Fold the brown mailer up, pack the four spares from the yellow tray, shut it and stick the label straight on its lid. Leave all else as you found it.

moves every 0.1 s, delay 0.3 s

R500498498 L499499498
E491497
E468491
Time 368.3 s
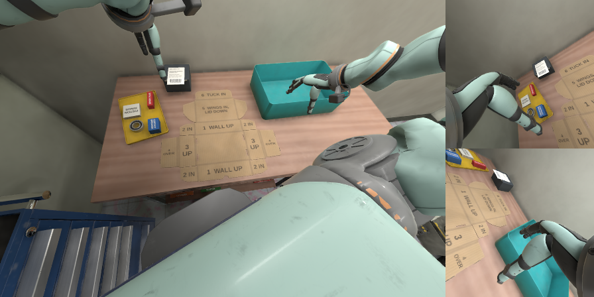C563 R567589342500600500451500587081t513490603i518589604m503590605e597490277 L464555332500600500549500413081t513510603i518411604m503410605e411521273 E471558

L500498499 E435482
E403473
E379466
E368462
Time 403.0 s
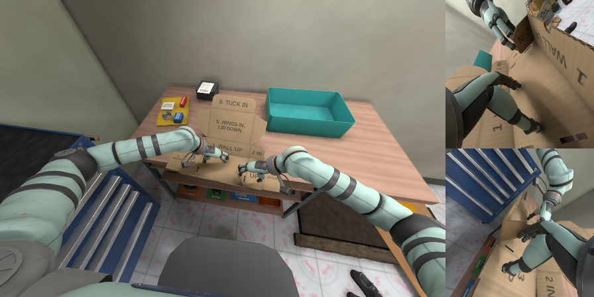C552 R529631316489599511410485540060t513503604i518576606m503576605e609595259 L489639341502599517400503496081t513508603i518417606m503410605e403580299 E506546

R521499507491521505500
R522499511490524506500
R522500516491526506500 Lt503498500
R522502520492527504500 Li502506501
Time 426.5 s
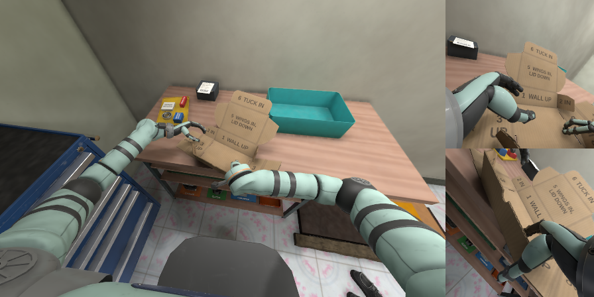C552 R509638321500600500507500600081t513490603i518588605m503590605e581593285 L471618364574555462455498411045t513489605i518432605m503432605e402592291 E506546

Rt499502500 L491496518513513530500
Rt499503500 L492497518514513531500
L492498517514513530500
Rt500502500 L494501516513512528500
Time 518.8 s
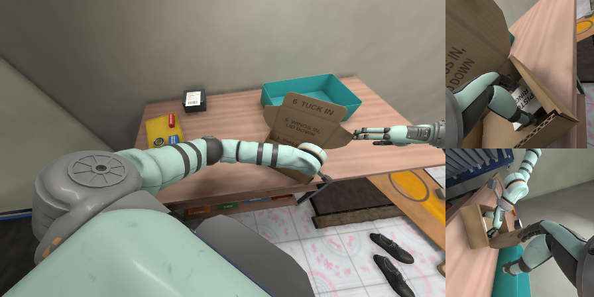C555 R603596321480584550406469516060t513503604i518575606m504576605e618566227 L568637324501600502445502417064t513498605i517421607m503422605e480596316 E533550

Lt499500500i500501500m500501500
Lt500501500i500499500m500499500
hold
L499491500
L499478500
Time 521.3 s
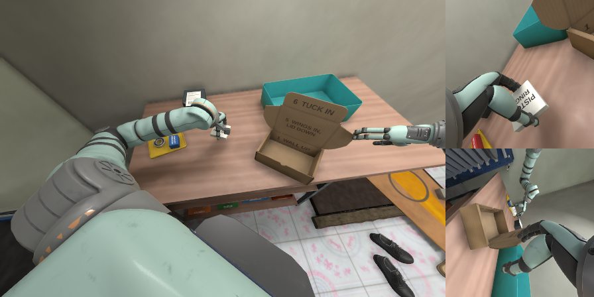C555 R603596321480584550406469516060t513503604i518575606m504576605e619566227 L478617356502600502472502404066t513500605i518421607m503422605e398578314 E533550

L433504502500492501500t500487500i500506500m500505499e469471460
L433504502500492501500t500485500i500507501m500506499e476484458
L434504502500493501500e480492457
L435504502500493501500t500489500i500504501
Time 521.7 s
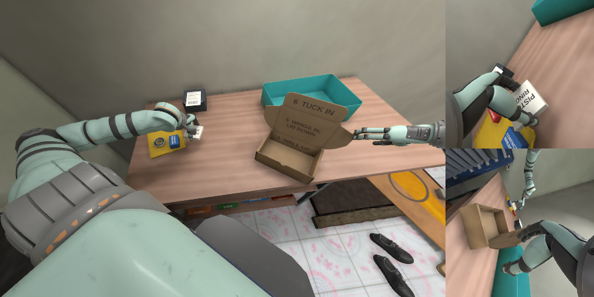C555 R603596321480584550406469516060t513503604i518575606m504576605e619567228 L449619358501600502482502402065t513498606i518420607m503422605e381562297 E533550

L443508502500493501500t500494500i500502500m500504500
L457515501500495501500t500497500i499500500m500503500
L473521500500497501500t500498500i500499499
L488524499t500499500i500498499m500502500
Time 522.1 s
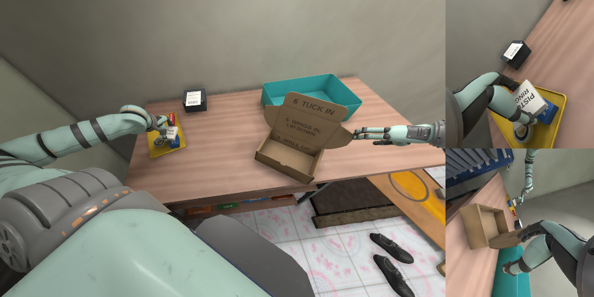C555 R603596321480584550406469516060t513503604i518575606m504576605e619566228 L424621359501600502491502400065t513498605i518420607m503421605e374559279 E533550

L497518498t499500500i501498499
L500507498t499500500i500497500m501501500
L500500498500499500500t500501500
Li500499500
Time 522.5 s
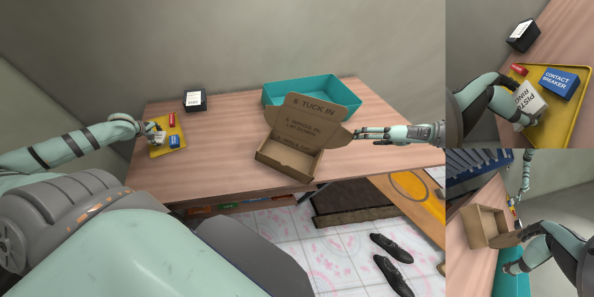C555 R603596321481584550406469516060t513503604i518575606m504576605e619566228 L415631360501600502494502400067t513500605i517419606m503421605e374564277 E533550

Lm500501500
Lt500494501i500503501m500502501
Lt500487501i500506501m500504500
Lt500480500i500510501m500507499
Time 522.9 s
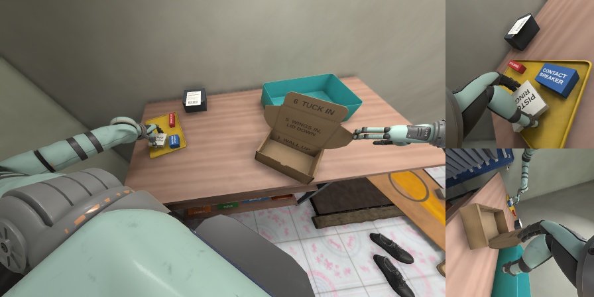C555 R603596321481584550406469516060t513503604i518575606m504576605e619566228 L414632360500600502495502400070t513502605i517417606m504421605e374565276 E533550

Lm500508499
Lm500509500
Li500508501
hold
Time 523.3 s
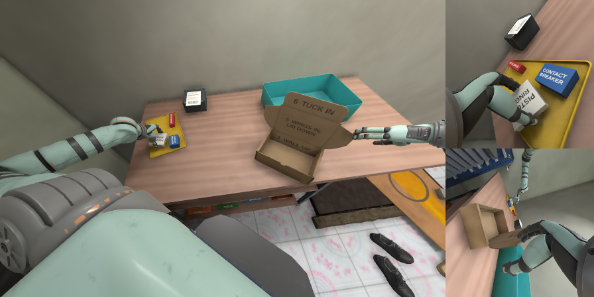C555 R603596321481584550406469516060t513503604i518575606m504576605e619566228 L414632360500600502495502400064t513498605i517421607m504421605e374565276 E533550

Lt501483500
hold
L500492499
L502480499
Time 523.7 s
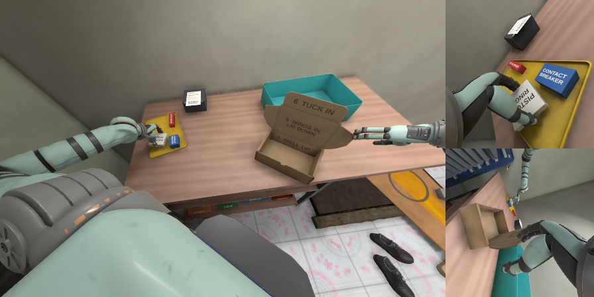C555 R603596321481584550406469516060t513503604i518575606m504576605e619566228 L414632360500600502495502400064t513498605i518421607m504422605e374565276 E533550

L510475498500501500500
L521476498500502500500
L535482497500504500500
L550489497500506500500
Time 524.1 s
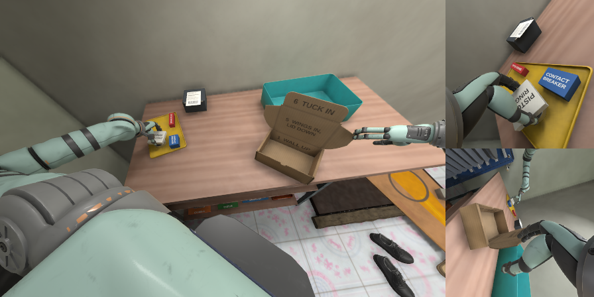C555 R603596321481584550406469516060t513503604i518575606m504576605e619566228 L418624359501600502494502400064t513498605i518421607m504422605e373561277 E533550

L559493496500506500500
L564493496500506500500
L566493496500507500500
L566493495500508499500
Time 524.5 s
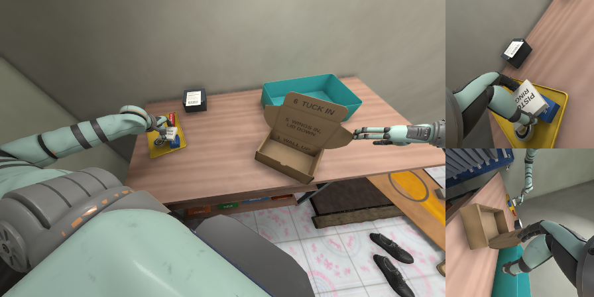C555 R603596321481584550406469516060t513503604i518575606m504576605e619566228 L440620358500600502486502401064t513498605i518421607m504422605e377560289 E533550

L566493495500507499500
L567493495500507499500
L568493495500508499500
L568493495499508499500
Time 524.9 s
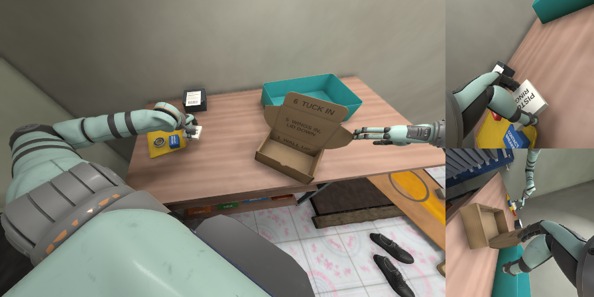C555 R603596321481584550406469516060t513503604i518575606m504576605e619566228 L470618357500600502476502403064t513498605i518421607m504422605e390568309 E533550

L568493495500507499500
L567494494500507499500
L566494489500507499500
L564495484500507499500
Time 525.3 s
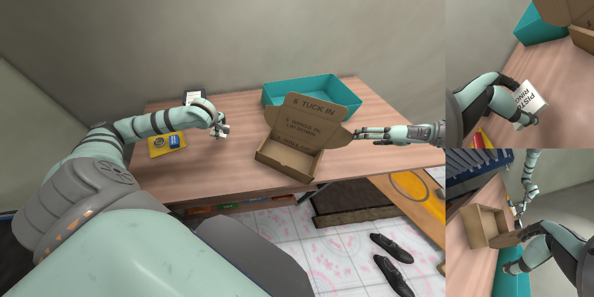C555 R603596321481584550406469516060t513503604i518575606m504576605e619566227 L500616355500600502465502406063t513498605i518421607m504422605e414583323 E533550

L562496478500507499500
L560498472500506499500
L558499468500505499500
L557499466500505499500
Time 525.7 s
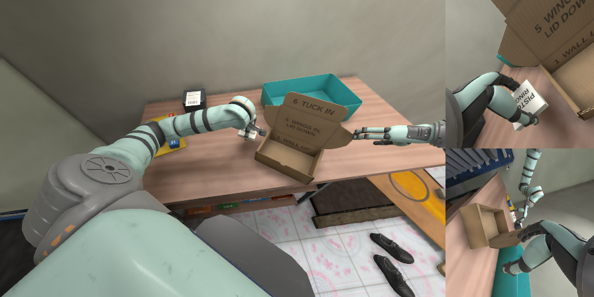C555 R603596321481584550406469516060t513503604i518575606m504576605e618566227 L528615347500600501456501410063t513498605i518421607m504422605e442590329 E533550

L555499465500505499500
L553499466500505499500
L546502471500505499500
L535506478t499483500m499509499
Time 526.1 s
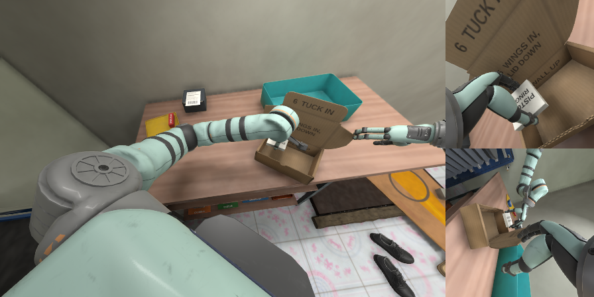C555 R603596321480584550406469516060t513503604i518575606m504576605e618566227 L551615334500600502450502414063t513498605i518421607m504422605e467592325 E533550

L522515486499502499500
L509529494e503503495
L501535498e496506497
L498535500e495508496
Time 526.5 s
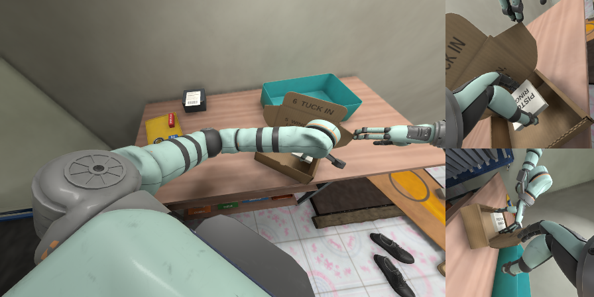C555 R603596321480584550406469516060t513503604i518575606m504576605e618566227 L568620324500600502445501417063t513498605i517422607m503422605e482591319 E533550

L498528500500500499500
L499518500
L499509500
L498503500
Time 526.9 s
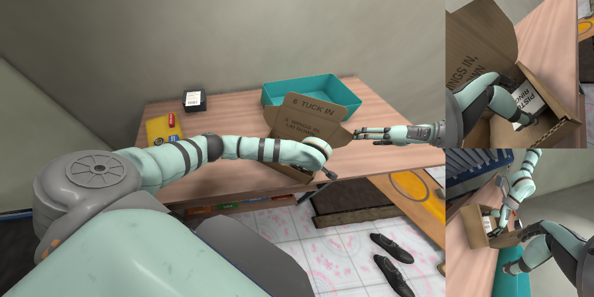C555 R603596321480584550406469516060t513503604i518575606m504576605e618566227 L568634324501600502445502417063t513498605i517422607m503422605e481594317 E533550

hold
hold
hold
hold
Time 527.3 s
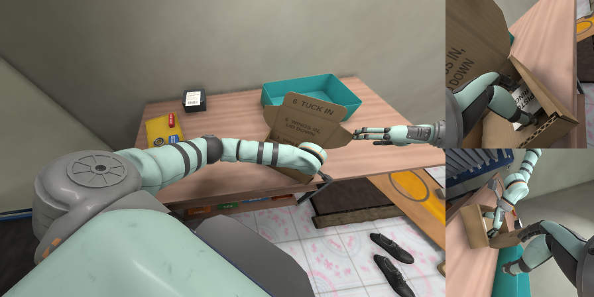C555 R603596321480584550406469516060t513503604i518575606m504576605e618566227 L568637324501600502445502417063t513498605i517422607m503422605e481595317 E533550

hold
L498498500
hold
L498499500
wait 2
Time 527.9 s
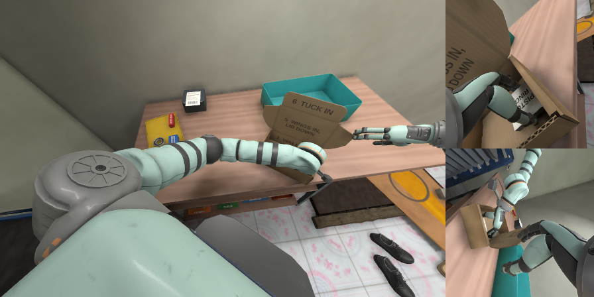C555 R603596321480584550406469516060t513503604i518575606m504576605e618566227 L568637324501600501445502417063t513498605i517422607m503422605e480595317 E533550

Lt500487500i501505501m500506500
Lt500496500i500502500m500502500
Lt500501500i500499500m500499500
Lt500501500i500499500m500499500
Lt500501500i500498500m500498500
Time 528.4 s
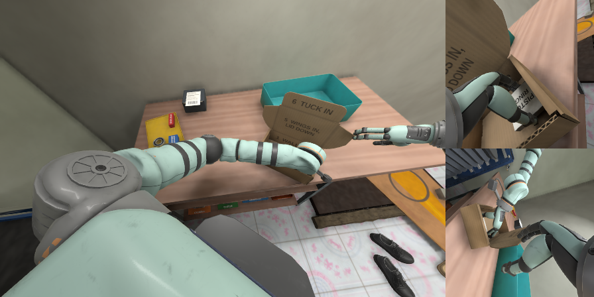C555 R603596321480584550406469516060t513503604i518575606m504576605e618566227 L568637324501600502445502417064t513498605i518421607m503422605e480595317 E533550

Lt500501501i500498500m500498500
Lt500503500i500498499m500497500
Lt500502500
hold
hold
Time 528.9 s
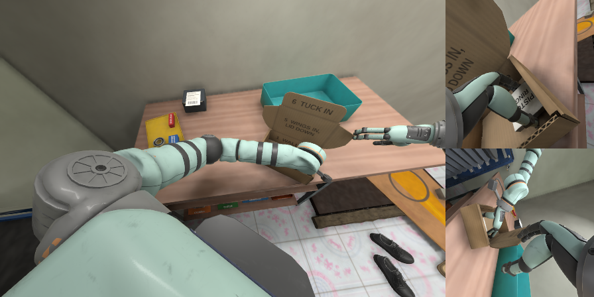C555 R603596321480584550406469516060t513503604i518575606m504576605e618566227 L568637324501600501445502417071t513502605i517418606m503419605e480595317 E533550

L498496500i500497499
L498485500i500496499
L499471499
L498459500t500501500m500496500e505489507
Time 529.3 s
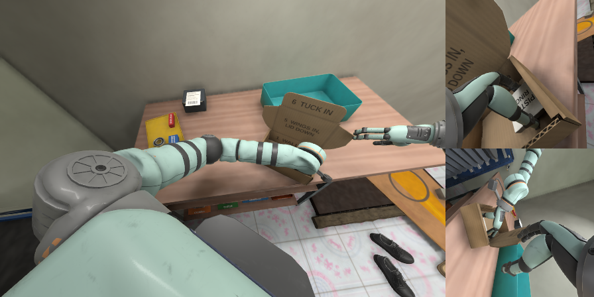C555 R603596321480584550406469516060t513503604i518575606m504576605e618566227 L568636324501600501445502417072t513504605i517420607m503417605e480595317 E533550

L496454501t500502500i500497499e505487508
L487464506500499500500t500503499e496492509
L475479513500498500500i500497499
L460490522500497500500
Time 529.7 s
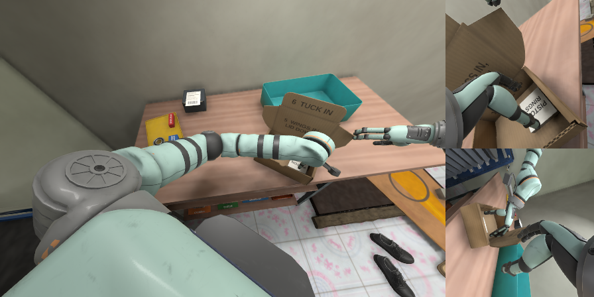C555 R603596321480584550406469516060t513503604i518575606m504576605e618566227 L567619325501600501445502417076t513505605i517417606m503414605e481591320 E533550

L448496528500496500500
L442498531500495500500t500501500
L440499533500495501500e444496512
L440499533500496501500
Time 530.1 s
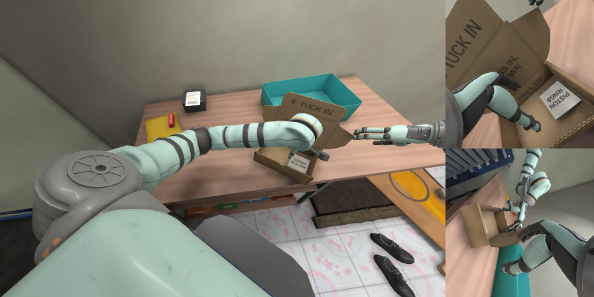C555 R603596321480584550406469516060t513503604i518575606m504576605e618566227 L551615333502600502448502414079t512507604i517417606m503414605e467593325 E533550

L440499532500495501500
L439499530500495501500
L438499526500495500500
L436500520500494500500
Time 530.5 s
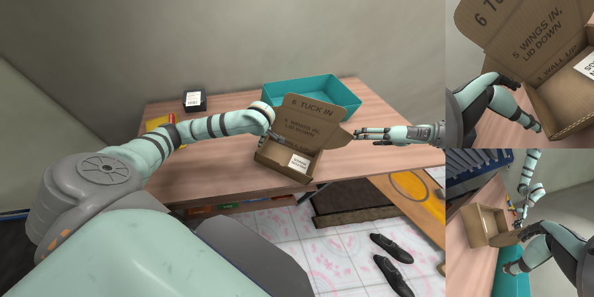C555 R603596321480584550406469516060t513503604i518575606m504576605e618567227 L525615348501600502455502411080t512507604i517417606m503414605e441591328 E533550

L435502514500493501500
L434503507500492501500
L433504503500492501500
L433504501500492500500
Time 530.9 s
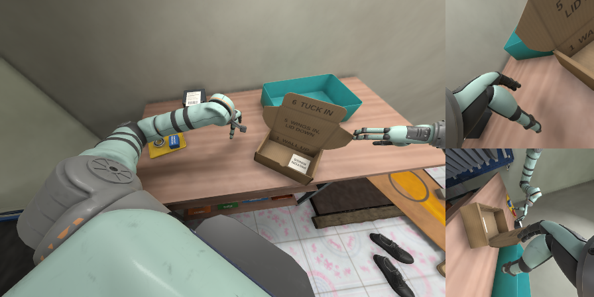C555 R603596321480584550406469516060t513503604i518575606m504576605e619567227 L497616358501600502463502407080t512507604i517417606m503414605e414583323 E533550

L433504500500492500500
L433504500500492501500
L433505500500492501500
L433505500500492501500e473476460
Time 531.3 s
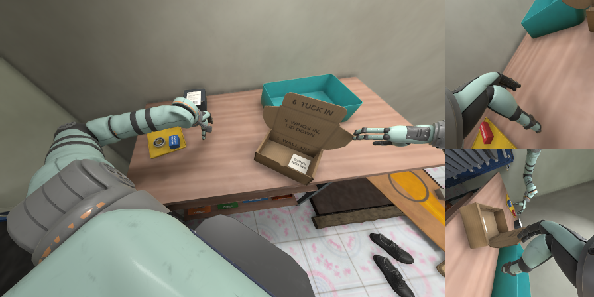C555 R603596321480584550406469516060t513503604i518575606m504576605e619567227 L467618359502600502474502403080t512507604i517417606m503414605e390568309 E533550

L433505499500492501500
L433505499500492501500
L437505500500492501500
L449512499500493501500
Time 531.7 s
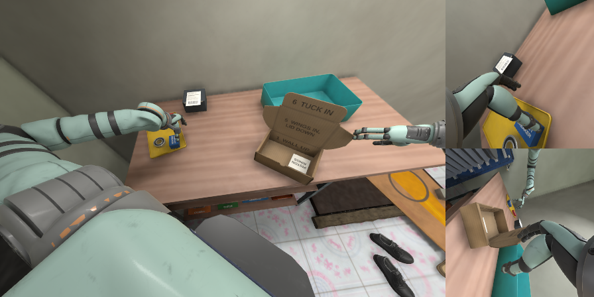C555 R603596321480584550406469516060t513503604i518575606m504576605e619566228 L438620359501600502485502401080t512507604i517417606m503414605e377555291 E533550

L463519499500495501500
L480523499500497501500
L493522499
L498513499
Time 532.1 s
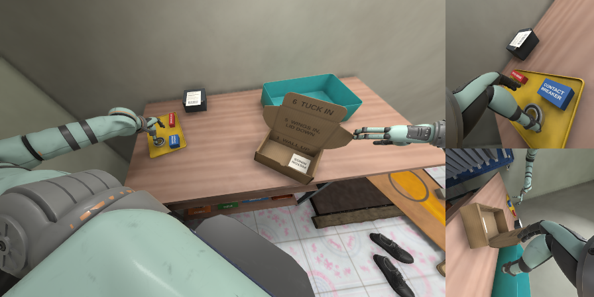C555 R603596321481584550406469516060t513503604i518575606m504576605e619566228 L416625360501600502494502400080t512507604i517417606m503414605e373556279 E533550

hold
hold
L500498498
hold
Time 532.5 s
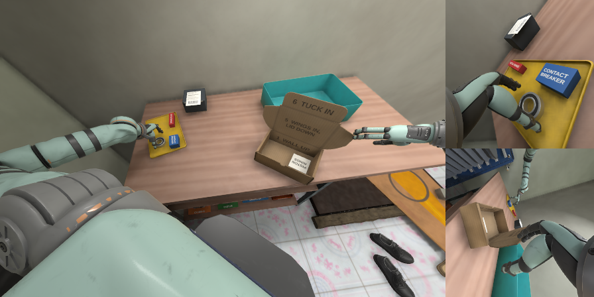C555 R603596321481584550406469516060t513503604i518575606m504576605e619566228 L414632360500600502495502400080t512507604i517417606m503414605e374561278 E533550

hold
hold
L501498499
hold
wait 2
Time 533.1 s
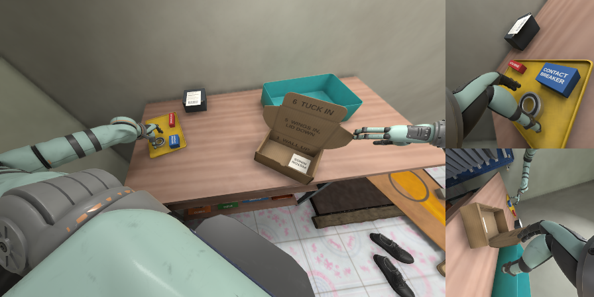C555 R603596321481584550406469516060t513503604i518575606m504576605e619566228 L414632360500600502495502400080t512507604i517417606m503414605e374561278 E533550

L499503499t500494500i500501499m500505500
L498508499i500501499
L499510498t500495500i501500499m500505500
L500509498t500496500i501498499m500505500
L500505499t500495500i500497498m500505500
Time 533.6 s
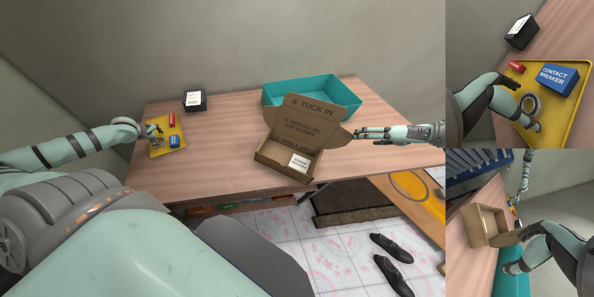C555 R603596321481584550406469516060t513503604i518575606m504576605e619566228 L414634360500600502495502400072t513503605i517420607m503417605e374562278 E533550

Lt500495500i500495498m500505500
Lt500495500i500492498m500505500
Lt500495500m500505500
Lt500501500m500505500
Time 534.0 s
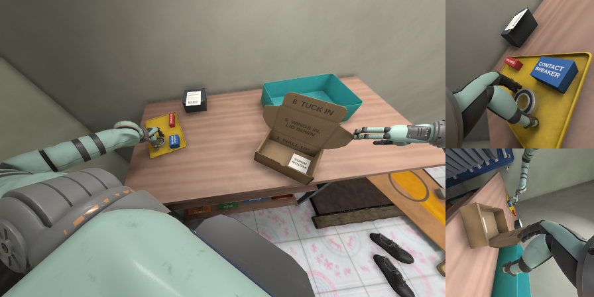C555 R603596321481584550406469516060t513503604i518575606m504576605e619566228 L414637360500600502495502400064t513498605i517421607m503422605e374565278 E533550

Lt500501500m500505500
Lt500502500m500505500
Lm500505500
Lt500497500i500501500m501500500
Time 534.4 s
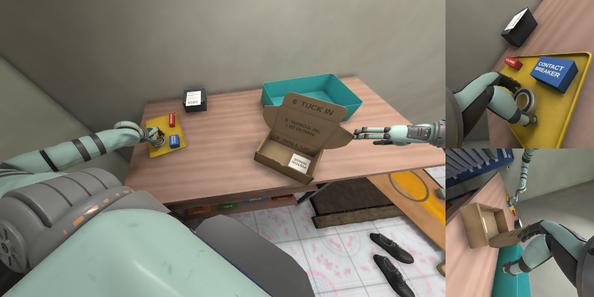C555 R603596321481584550406469516060t513503604i518575606m504576605e619566228 L414637360500600502495502400062t513496605i518413605m503429605e374565278 E533550

Lt500490500i500506502m500501500
Lt501482499i500510502m500504499
Lt501481499i500511503m500507499
Lt501483498i500509501m500511498
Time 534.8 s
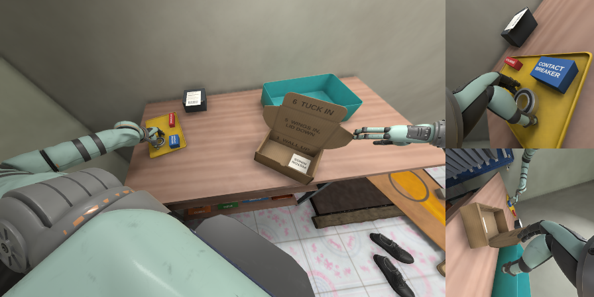C555 R603596321481584550406469516060t513503604i518575606m504576605e619566228 L414637360500600502495502400060t513495605i518415606m504430605e374565278 E533550

Lt500485498i500507500m501514497
Lt499485498i500505500m501515497
Lm501515497
Lt499484498
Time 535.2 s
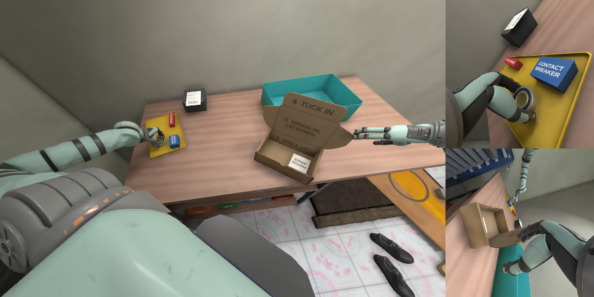C555 R603596321481584550406469516060t513503604i518575606m504576605e619566228 L414637360500600502495502400050t514490605i518426607m503428606e374565278 E533550

hold
hold
L500486499
L501473499
L505467498
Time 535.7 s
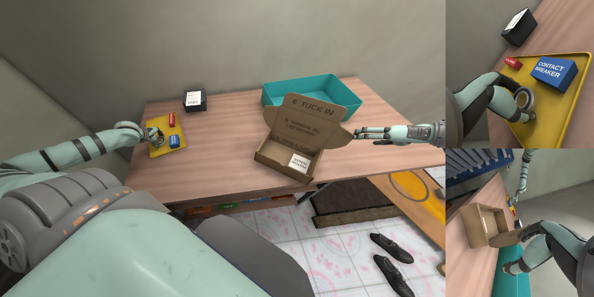C555 R603596321481584550406469516060t513503604i518575606m504576605e619566228 L414637360500600502495502400050t514490605i518427607m503429605e374565278 E533550

L512466497500501500500
L527474497500502500500e501486513
L541484496500504500500e505494523
L552491495500505500500t498483497
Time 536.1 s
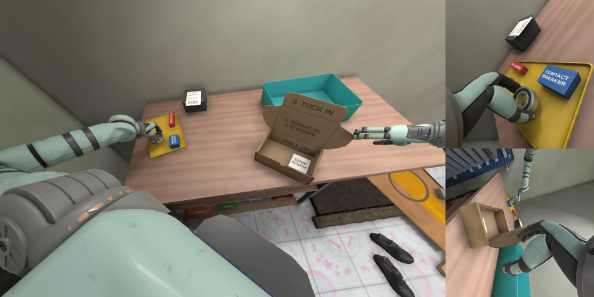C555 R603596321481584550406469516060t513503604i518575606m504576605e619566228 L416624359500600502494502400050t514490605i518427607m503429605e373556278 E533550

L559494495500505499500
L563494495500506499500
L564493494500506500500e524512545
L564493493500506500500e529529541
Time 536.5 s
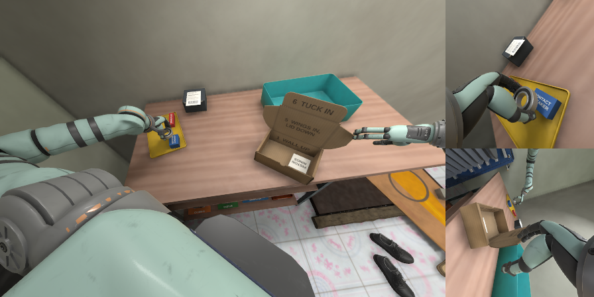C555 R603596321481584550406469516060t513503604i518575606m504576605e619566228 L438620358500600502488502401050t513490605i518427607m503429605e377555291 E533550

L565493493500507499500
L566493494500507499500
L566493494500507499500
L566493494500507499500
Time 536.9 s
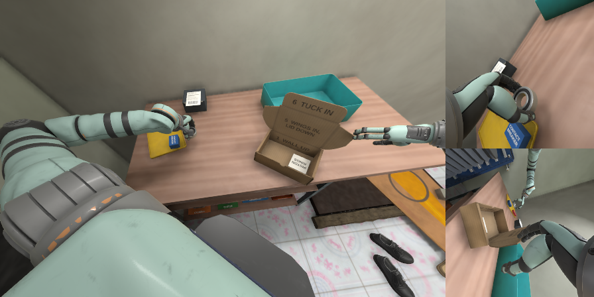C555 R603596321481584550406469516060t513503604i518575606m504576605e619566228 L463619356500600502480502402050t512490604i518427608m503429605e390567310 E533550

L566493494500506499500
L565493493500506499500
L565493492500507499500
L564494490500508499500
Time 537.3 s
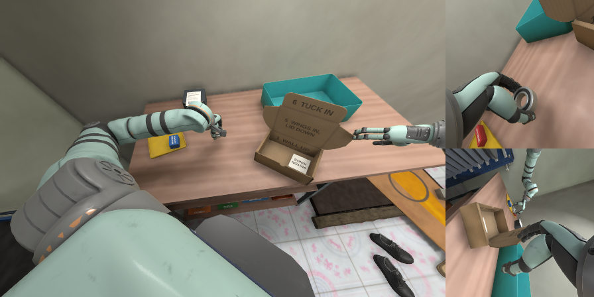C555 R603596321481584550406469516060t513503604i518575606m504576605e619566227 L492617353500600502470502405050t512490604i518427608m503429605e414583323 E533550

L562494487500508499500
L558496480500509499500
L553499475500511499500
L539504478500509499500
